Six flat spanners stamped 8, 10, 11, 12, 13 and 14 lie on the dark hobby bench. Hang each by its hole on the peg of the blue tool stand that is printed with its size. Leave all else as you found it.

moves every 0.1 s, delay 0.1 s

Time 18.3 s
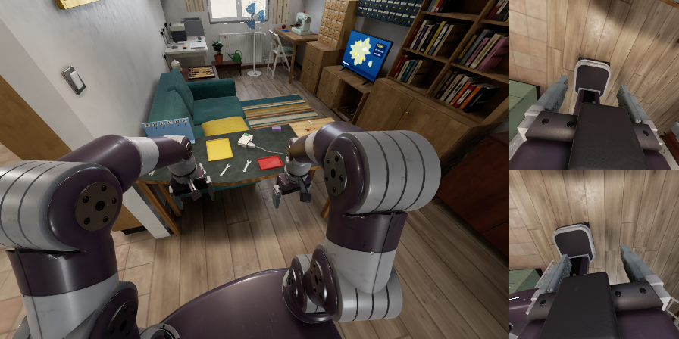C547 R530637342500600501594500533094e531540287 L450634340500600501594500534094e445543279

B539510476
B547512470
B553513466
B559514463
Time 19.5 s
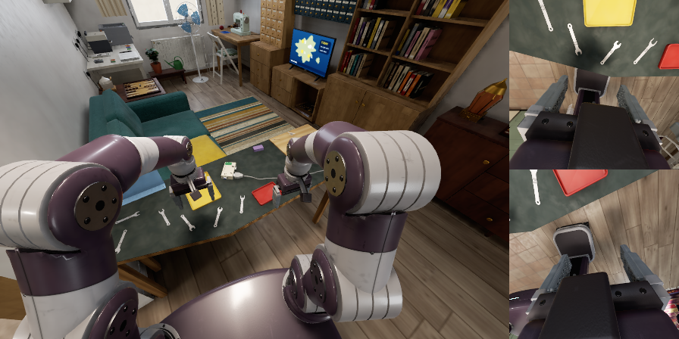C547 R531637341500600500594500533094e532540285 L450634339500600500594500534094e446543277

B540511475
B532508480
B522506486
B512503493
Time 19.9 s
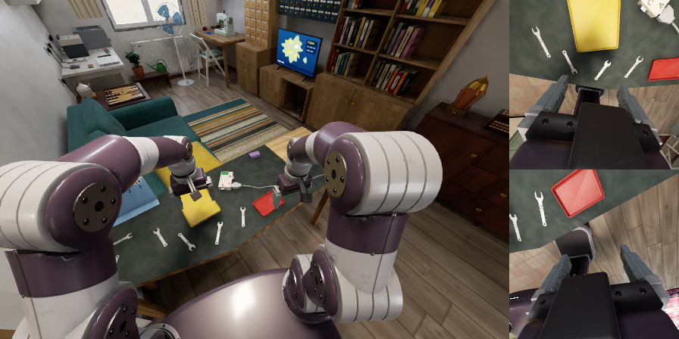C547 R531637341500600500594500533094e533540284 L451634339500600500594500534094e447543277

hold
hold
hold
hold
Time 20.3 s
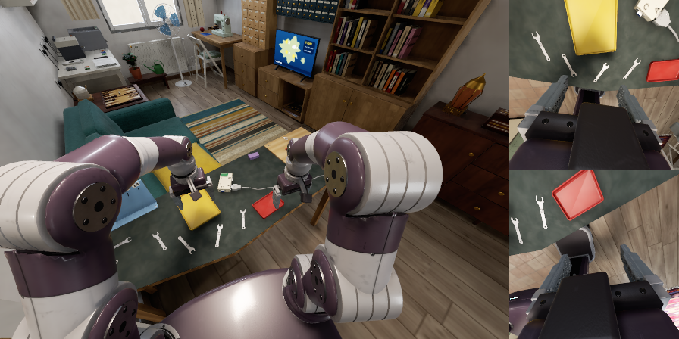C547 R530637342500600501594500533094e532540286 L450634340500600501594500534094e446543278

hold
L492504494500495500497
L483510487500490500460
L475524482500484500460
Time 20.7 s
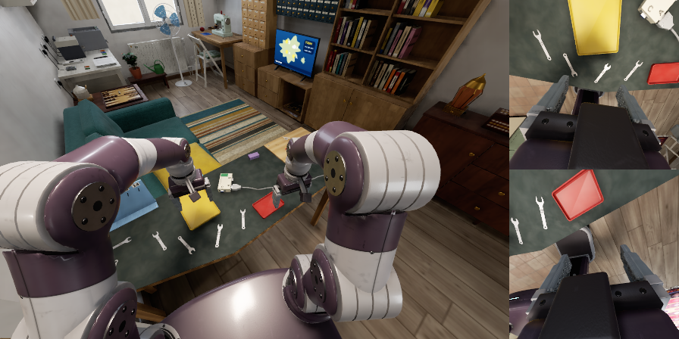C547 R530637342500600500594500533094e532540285 L447636337500600500591500541062e444543277

L469539479500479500481
L469549480500478500500
L473554482500480500500
L481552486500484501500
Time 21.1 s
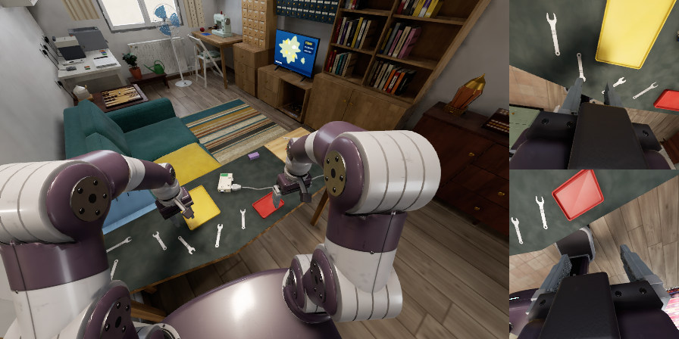C547 R530637342500600501594500533094e532540285 L434656330501600500575499566043e439547283

L487546490500487501500
L493533494500492501500
L497520497
L499509498501499500500
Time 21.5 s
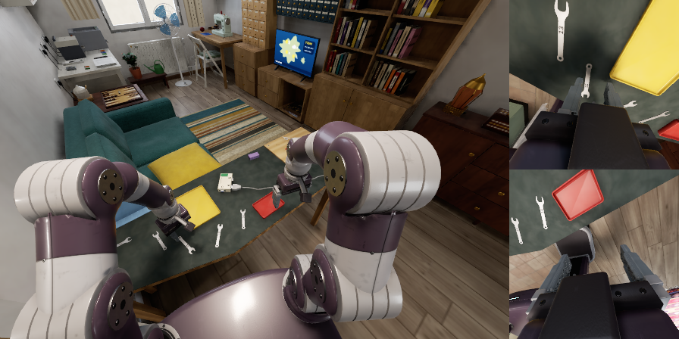C547 R530637342500600501594500533094e532540285 L431671327500600499566500575043e436554291

hold
hold
hold
hold
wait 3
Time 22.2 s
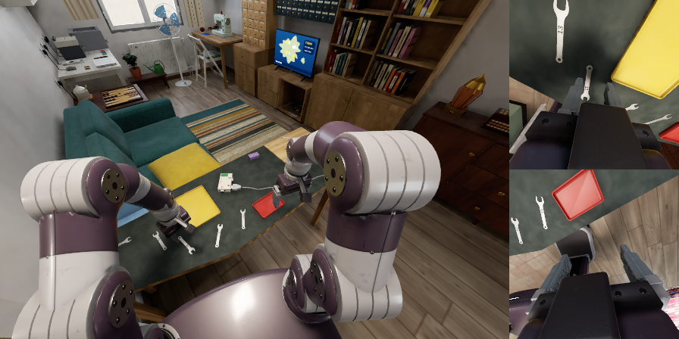C547 R530637342500600501594500533094e532540285 L430672327501600500566500575043e436555291

hold
L498500495500499501497
L496503491500498501485
L496509491
L497514493500499500500
L498513495
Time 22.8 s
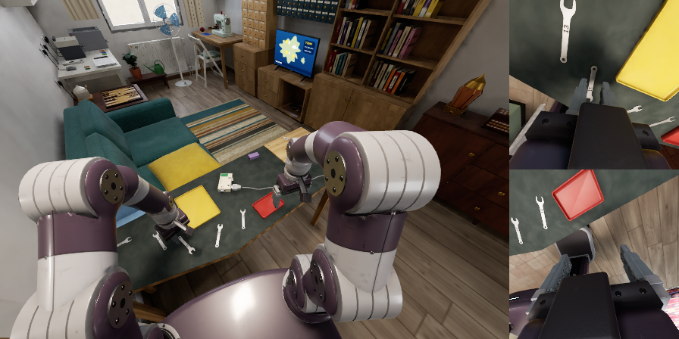C547 R530637342500600501594500533094e532540286 L429675324500600500564500577028e435556293

L499508498
L500503499
hold
hold
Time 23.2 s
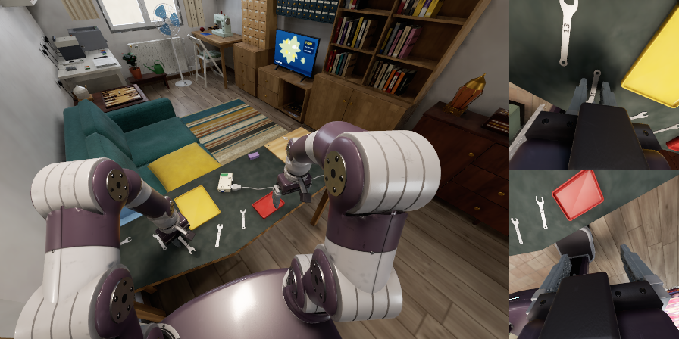C547 R530637342500600501594500533094e532540285 L429678324500600500564500577028e434558294

L500500499
L500502499
L500504499
L500504499
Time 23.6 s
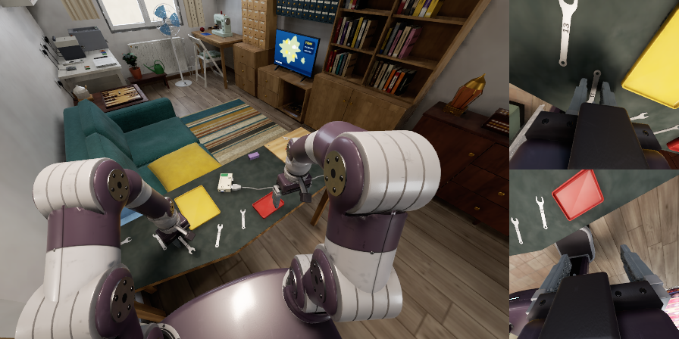C547 R530637342500600501594500533094e532540285 L429679324500600500564500577028e434558295

L500503499
L500503499
L500503500
L500503500
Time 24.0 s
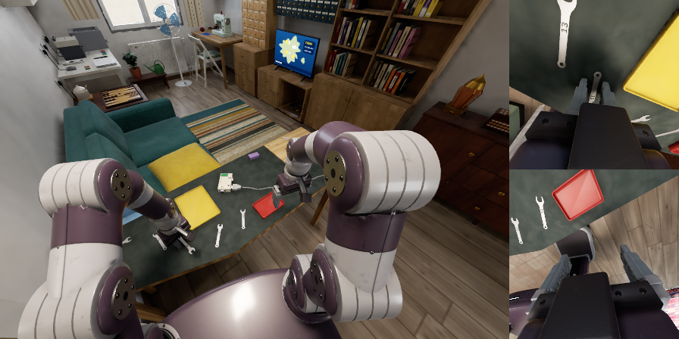C547 R530637342500600501594500533094e532540286 L429681324500600500564500577027e434559296

L500499499
hold
hold
L500499500
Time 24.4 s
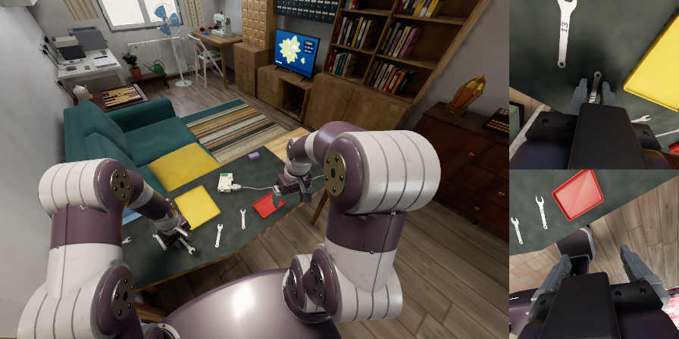C547 R530637342500600501594500533094e532540285 L429681324500600500564500577028e434559295

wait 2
L500500500500500500493
L500500499500500500473
L500500499
hold
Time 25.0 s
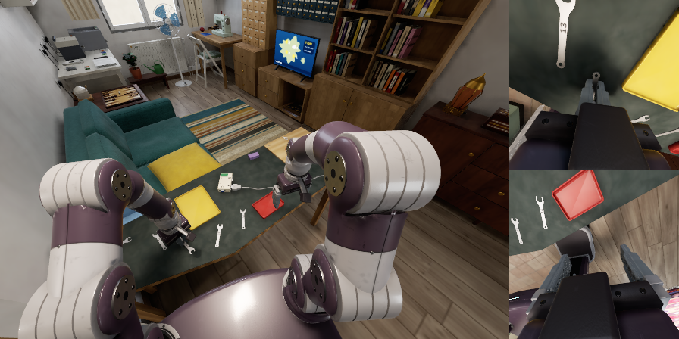C547 R530637342500600501594500533094e532540285 L429681324500600500564500577009e434559296

hold
L500499499
L499494499
L499487499
L500479499
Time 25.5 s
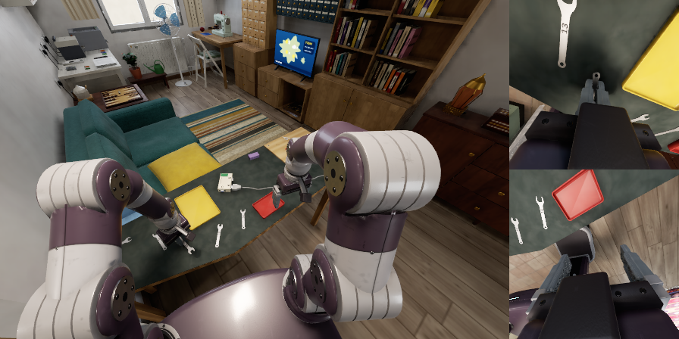C547 R530637342500600500594500533094e532540285 L428678324500600500564500577009e434558294

L501477498
L501485498
L500494499
hold
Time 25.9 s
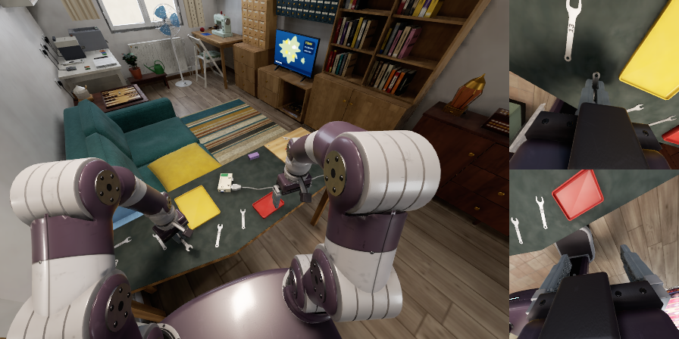C547 R530637342500600501594500533094e532540286 L429672324500600500564500577009e435554290

hold
L498489501505502501500
L493478502510504502500
L479469504518504506500
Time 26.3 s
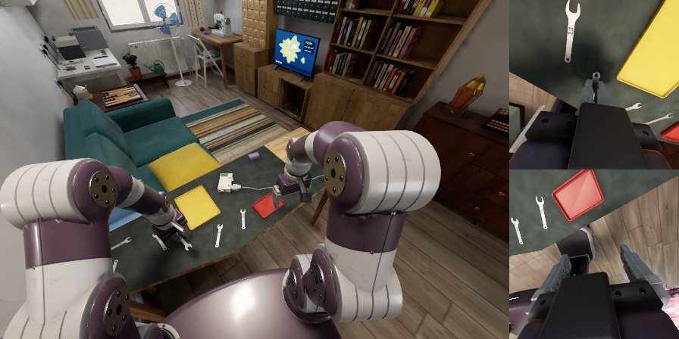C547 R530637342500600500594500533094e532540285 L427668324498600507566496575009e435550284

L464466507526501509500
L451470509530495512500
L442478510530491515500
L436485510528495520500
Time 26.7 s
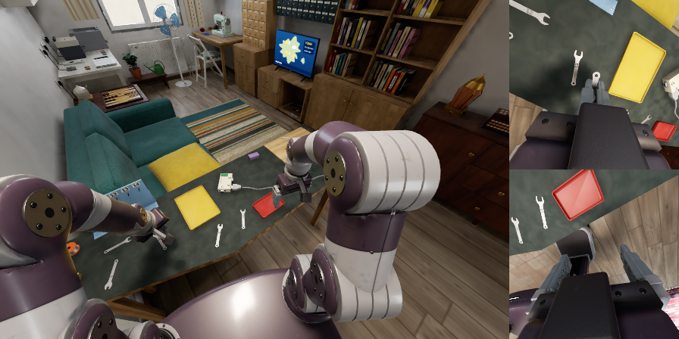C547 R530637342500600501594500533094e532540286 L409656329482587545565476572009e432544271

L431490510524501526500
L432495511521504531500
L435498513518503532500
L443500513515502529500
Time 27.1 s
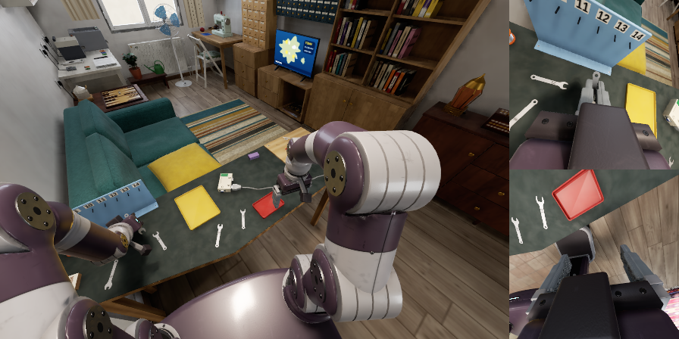C547 R530637342500600501594500533094e532540286 L380653334456556570577483562009e419555277

L454503513511502525500
L467504511508501519500
L477505509505500513500
L486504507
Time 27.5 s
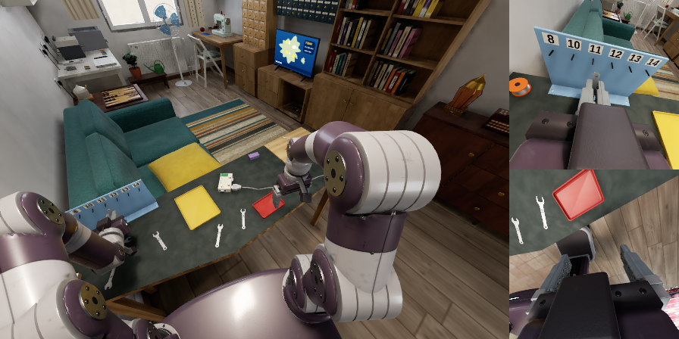C547 R530637342500600501594500533094e532540285 L365655339445532577581499559009e407568283

L491504506501499502500
L495503505
L497502503
hold
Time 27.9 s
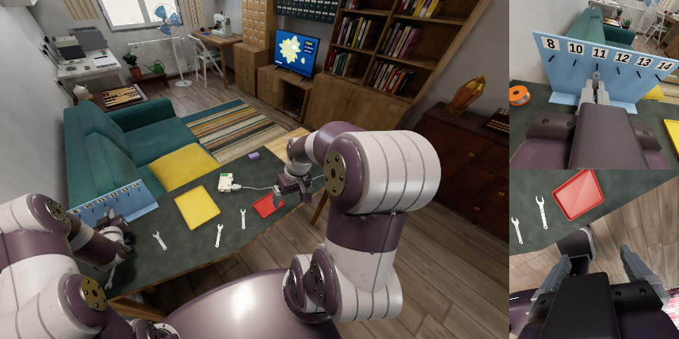C547 R530637342500600501594500533094e532540285 L362656342443531577580500560009e406571285

L500499500
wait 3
L501497499
L501494499
L501494499
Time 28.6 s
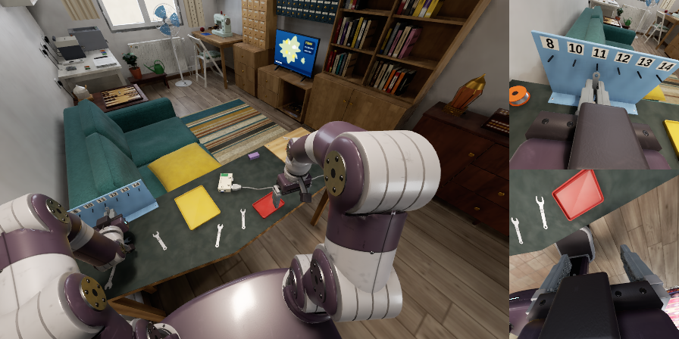C547 R530637342500600501594500533094e532540285 L362656342443531577580500560009e406570285

L501495499
hold
hold
hold
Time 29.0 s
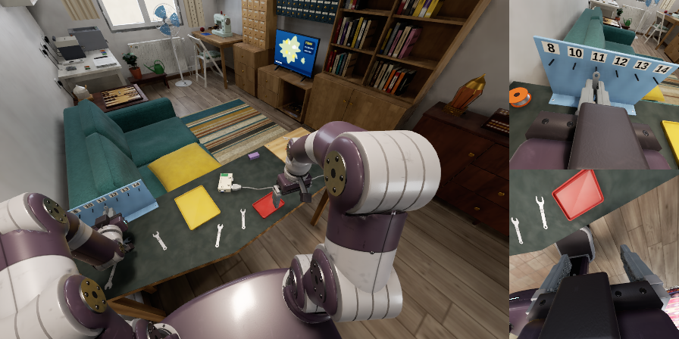C547 R530637342500600501594500533094e532540285 L362654342443531577580499560009e406570284

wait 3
L500499500
L498499501
L497499502
L497499503
L498499504
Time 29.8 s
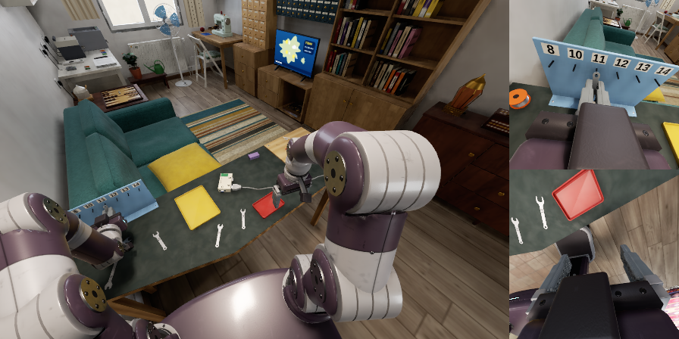C547 R530637342500600501594500533094e532540285 L361654343443531577580499560009e406570285

L498500504
L497500503
L497499503
L497499504
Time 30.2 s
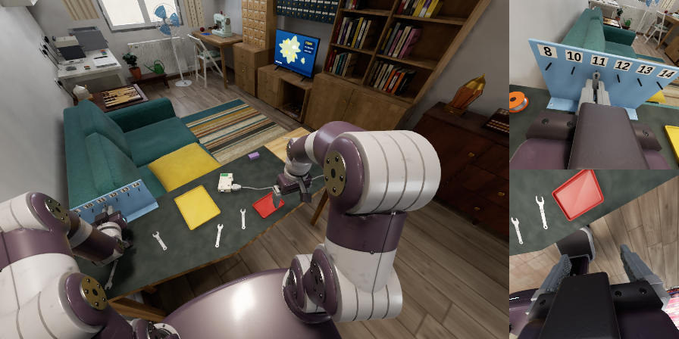C547 R530637342500600501594500533094e532540285 L359655345443531577580499560009e406571286

L498499503500500500517
hold
L501499499
hold
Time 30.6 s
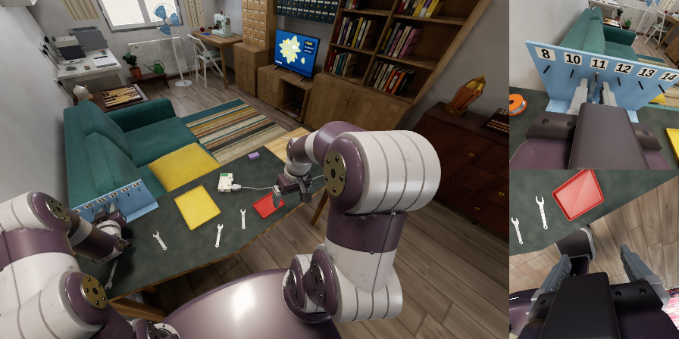C547 R530637342500600501594500533094e532540285 L359655346443531577580499560026e405571286

hold
hold
hold
hold
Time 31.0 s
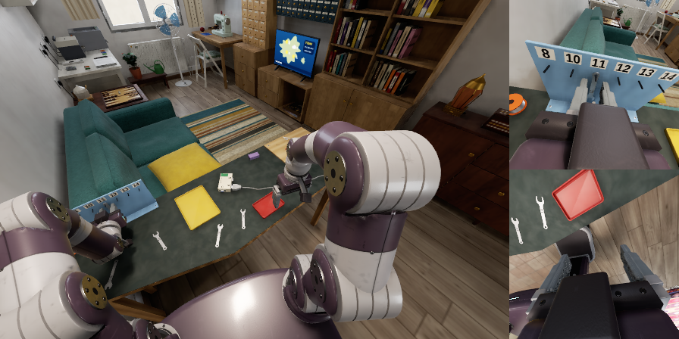C547 R530637342500600501594500533094e532540285 L359655346443531577580500560026e406571286

hold
L504499493500499498500
L508499486500497493503
L509501480500492482500
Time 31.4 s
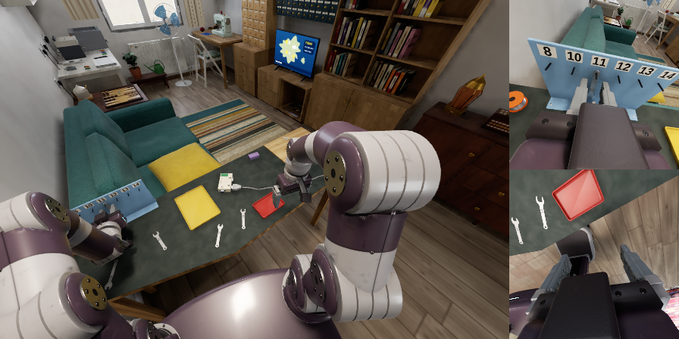C547 R530637342500600500594500533094e532540285 L361655343443533575579496561029e407569284

L508504477500487471507
L506507477500482466500
L504509478499478466505
L502510479499476466500
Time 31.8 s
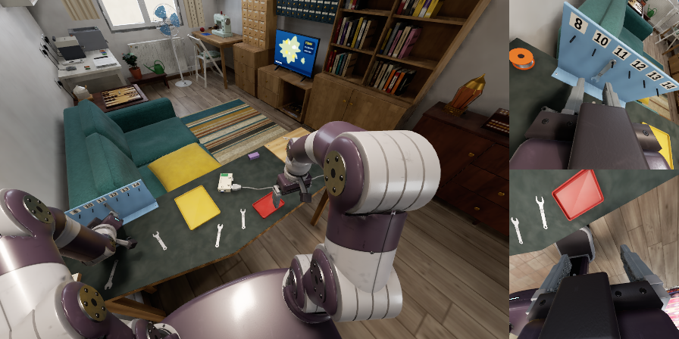C547 R530637342500600501594500533094e532540286 L363658334448559562553465578041e411559279

L501511479498475467500
L501512479493476470500
L501514479488479473500
L500515479485483475500
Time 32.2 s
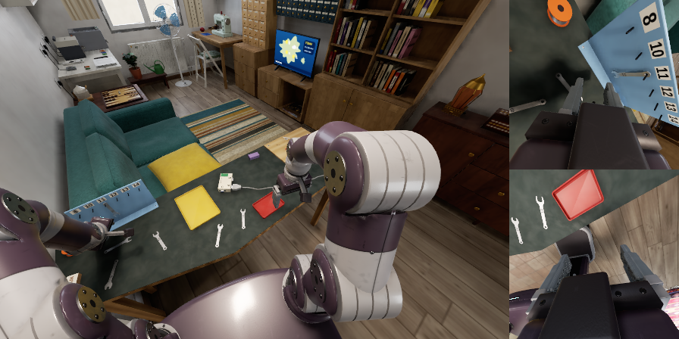C547 R530637342500600501594500533094e532540286 L363664326462584539506460591041e410555277

L500516480484483475500
L499516482486477476500
L499515484488471478500
L500513488490472482500
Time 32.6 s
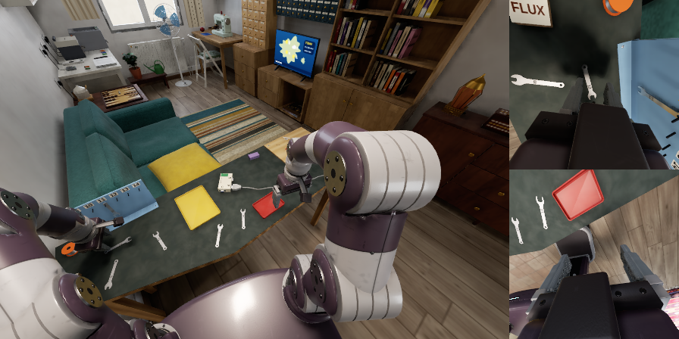C547 R530637342500600501594500533094e532540285 L363671318486598512464484592041e403560281

L501512492491477486500
L502510494493484491500
L501507497496491496500
L501503498
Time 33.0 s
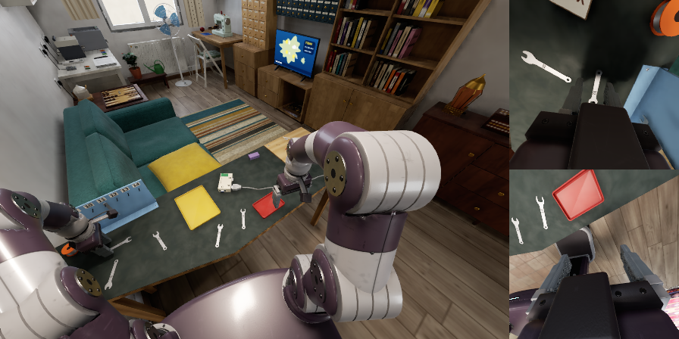C547 R531637342500600501594500533094e532540285 L363676316500600500441500581041e399566284

L501501499500499500500
hold
L500499500
hold
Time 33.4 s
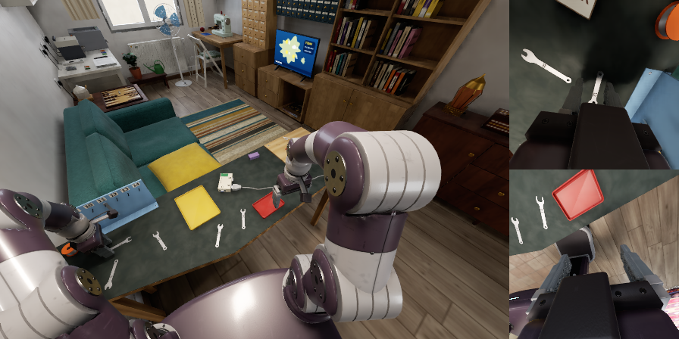C547 R530637342500600501594500533094e532540285 L363676316500600500440500580041e398567284

hold
hold
L502502505500501500493
L503505511500501499485
L502508509
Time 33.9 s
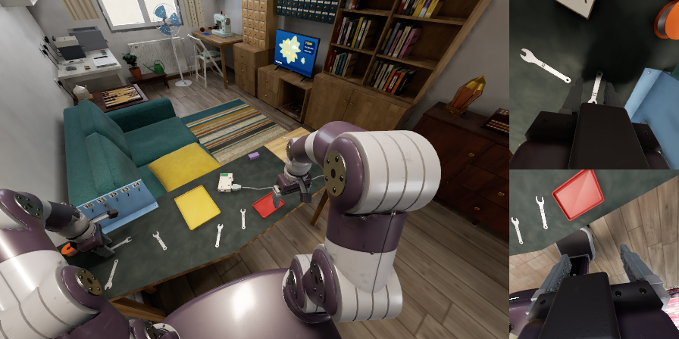C547 R530637342500600501594500533094e532540286 L363677318500600500441500581028e398568286

L501510503501500500493
L501508499
L501504499
hold
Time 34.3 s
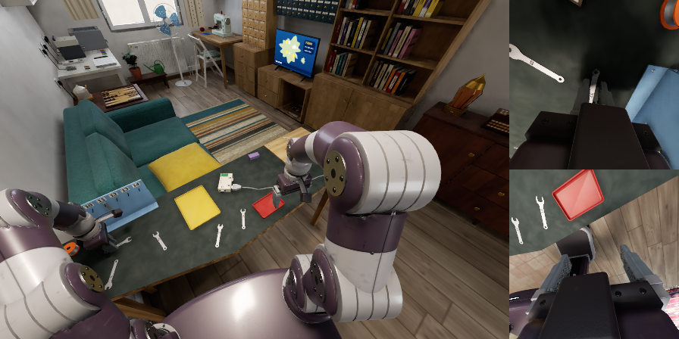C547 R531637342500600501594500533094e532540285 L364681319501600500441500581019e397570287

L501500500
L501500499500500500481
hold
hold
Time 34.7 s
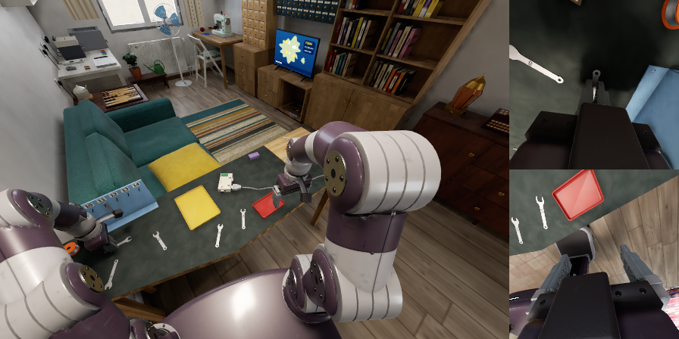C547 R530637342500600501594500533094e532540285 L364681319500600501441500581009e397571287

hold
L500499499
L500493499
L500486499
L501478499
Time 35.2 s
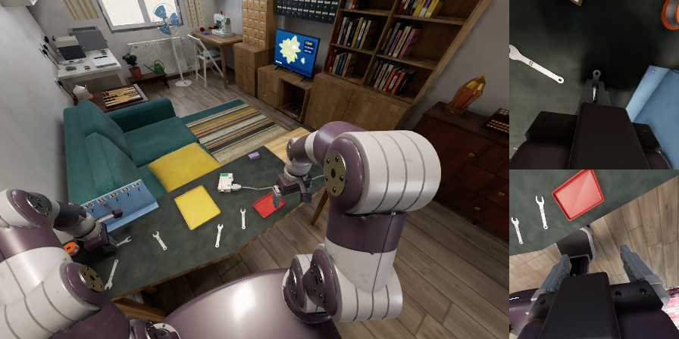C547 R531637342500600501594500533094e532540285 L364679319500600501441500581009e398569286

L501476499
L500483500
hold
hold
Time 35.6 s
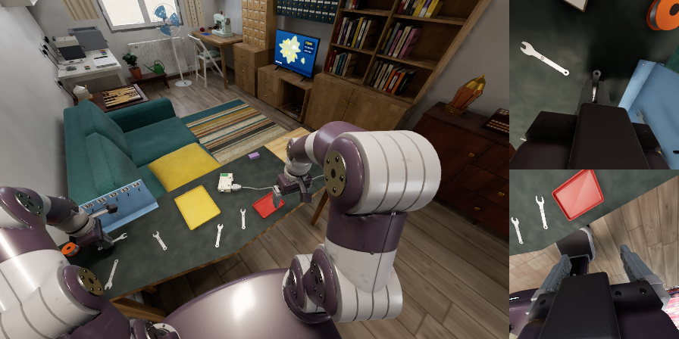C547 R530637342500600501594500533094e532540286 L363672319500600501441500581010e399565285

hold
L501499499
hold
hold
